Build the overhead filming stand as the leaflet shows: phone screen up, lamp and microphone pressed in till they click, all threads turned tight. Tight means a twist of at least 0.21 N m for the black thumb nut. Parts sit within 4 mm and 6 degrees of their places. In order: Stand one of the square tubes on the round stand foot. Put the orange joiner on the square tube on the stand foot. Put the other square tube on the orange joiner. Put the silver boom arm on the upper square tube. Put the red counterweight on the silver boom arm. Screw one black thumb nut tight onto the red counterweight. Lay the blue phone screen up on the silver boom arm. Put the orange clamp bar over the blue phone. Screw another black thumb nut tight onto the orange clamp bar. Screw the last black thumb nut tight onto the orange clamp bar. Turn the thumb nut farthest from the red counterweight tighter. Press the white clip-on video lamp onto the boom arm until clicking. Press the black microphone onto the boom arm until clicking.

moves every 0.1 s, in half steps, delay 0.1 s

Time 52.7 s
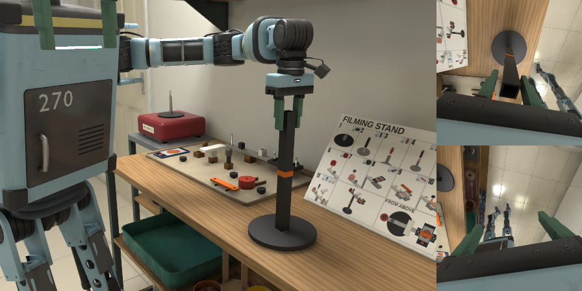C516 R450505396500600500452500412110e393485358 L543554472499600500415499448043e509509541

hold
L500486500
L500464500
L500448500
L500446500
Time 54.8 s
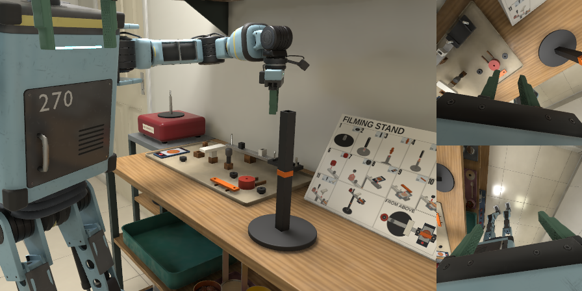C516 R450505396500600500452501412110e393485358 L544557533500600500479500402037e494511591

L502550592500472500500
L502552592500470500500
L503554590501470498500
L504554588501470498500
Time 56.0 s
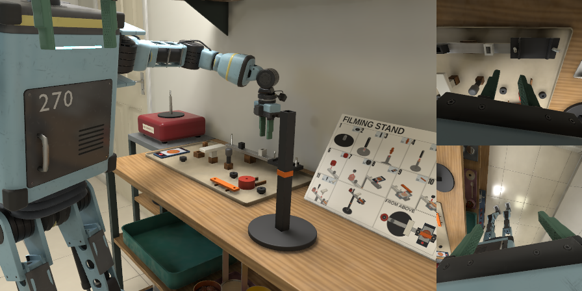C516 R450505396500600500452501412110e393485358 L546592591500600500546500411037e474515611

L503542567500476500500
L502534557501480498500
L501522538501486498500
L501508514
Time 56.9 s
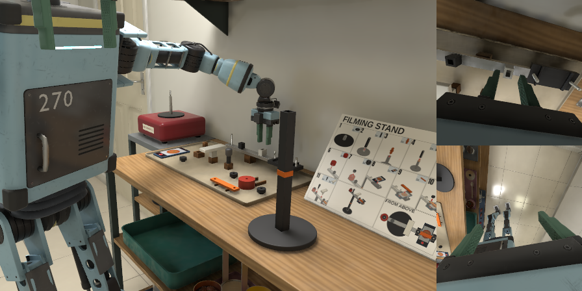C516 R450505396500600500452500412110e393485358 L547601606500600500562500421037e475517611

L493538496
L498536499
L500534500
L500532500
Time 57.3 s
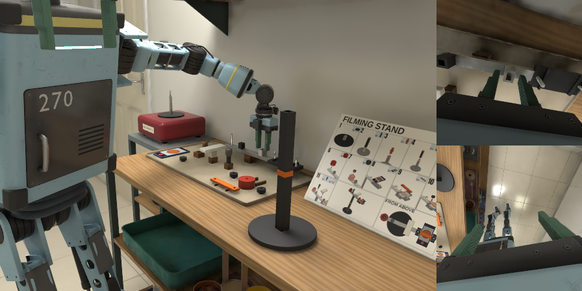C516 R450505396500600500452500412110e393485358 L546608605500600500562500422037e476519609

L501520498
hold
hold
L499500502500500500463
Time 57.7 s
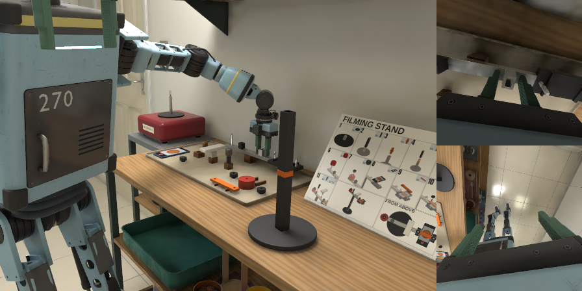C516 R450505396500600500452500412110e393485358 L546612605500600500562500422037e478521608

hold
L500500500
hold
L500496500
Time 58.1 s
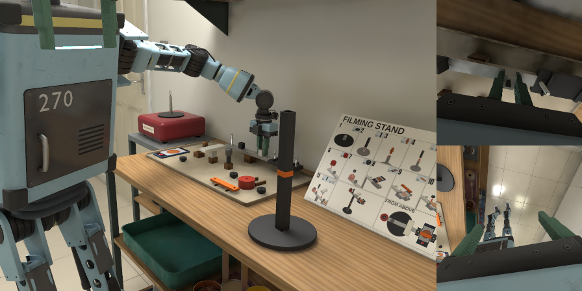C516 R450505396500600500452500412110e393485358 L546612605500600500562500422020e478521608

L500480500
L500458500
L500446500
L500444496
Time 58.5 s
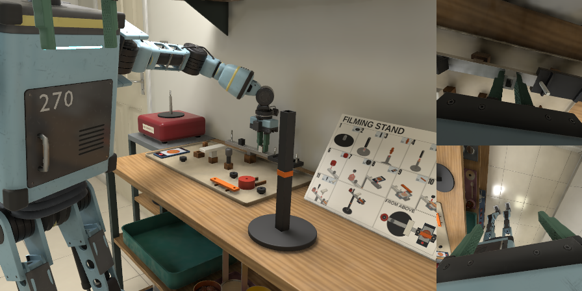C516 R450504396500600500452500412110e393485358 L546607605499600500562500422020e476519609

L499450481500502500500
L499456462500504500500
L496458442500506500500
L494456427498506499500
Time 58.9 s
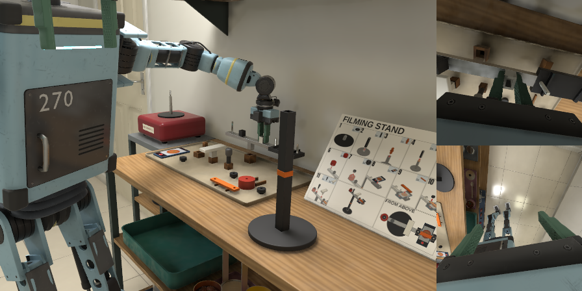C516 R450505397500600500452500412110e393485358 L545597600499600500561501421020e474516611

L494458415498506499500
L492462410500506500500
L492468405500506500500
L492474405498506499500
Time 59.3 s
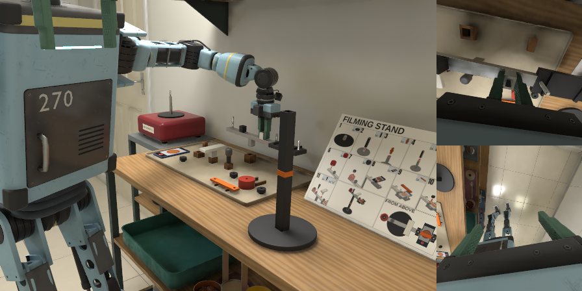C516 R450504396500600500452500412110e393485358 L544589582499600501557501418020e474515611

L494484411498506499500e524500482
L494490415500506500500e529500478
L496496426500506500500e527502477
L495504441499506502500
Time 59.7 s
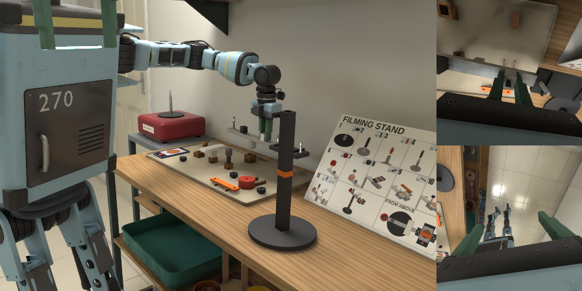C516 R450505396500600500452500412110e393485358 L542586563500600501554501416020e479516607

L498498467
L497500489
hold
hold
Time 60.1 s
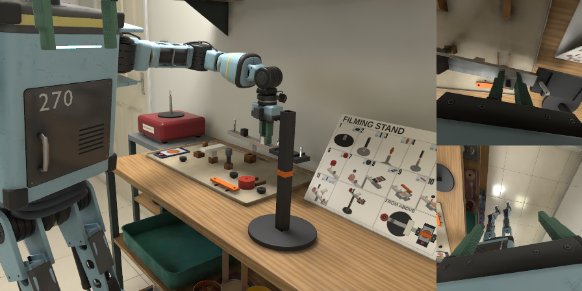C516 R450505396500600500452500412110e393485358 L542587557499600500552501415020e482517604

B501499501
B506495510
B516488527
B526481545
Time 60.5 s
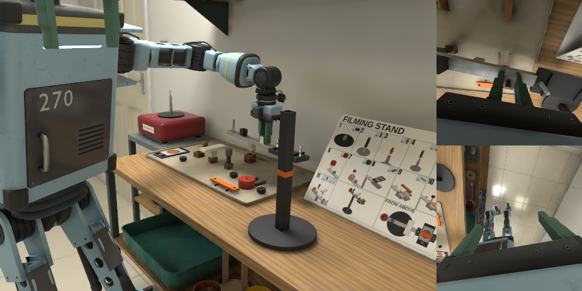C516 R452504396500600500454500411110e395485357 L541586558499600500554500416020e482517604

B534476557
L504498493500500500500 B538474561
B536475559
B530479550
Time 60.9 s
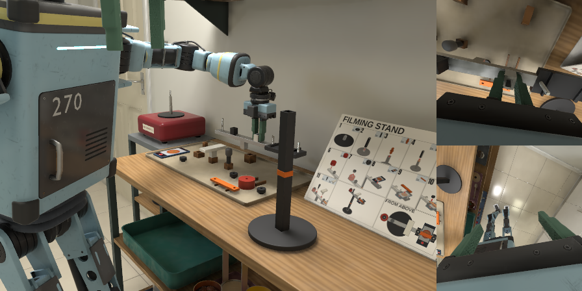C516 R476505391500600501469501405110e423485345 L536586566499600500567500426020e470517602

B520485534
B509493515
hold
hold
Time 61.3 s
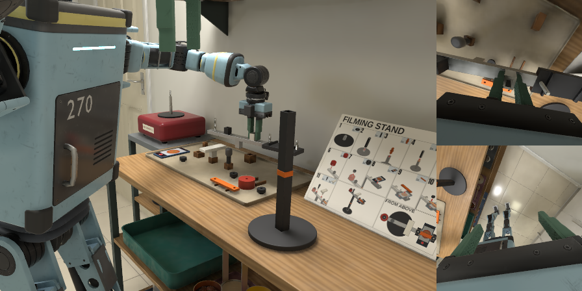C516 R488505390500600501477501403110e444485338 L533587569499600500573501432020e463517599

hold
hold
hold
hold
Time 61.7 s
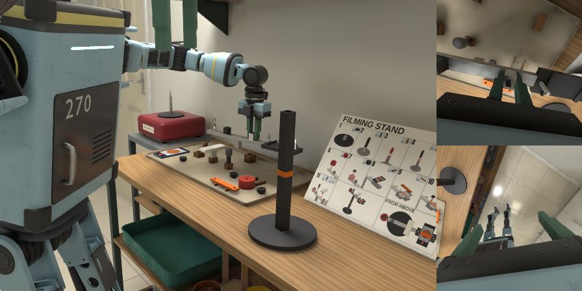C516 R487505390500600500477500403110e443485339 L533587570499600500573500432020e463517600

hold
hold
hold
L506482473500502500500
